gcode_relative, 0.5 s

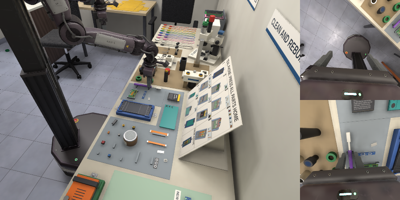R 458 -167 41, 0 0 -100, -53 -85 0, 26. L 269 150 236, 0 0 -100, 0 -100 0, 110. Base. Camera 200 -932 652, 24 70 -68, 95 -30 2

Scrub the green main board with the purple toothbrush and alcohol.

T1 G91 G1 X0.3 Y0.5 Z-11.8
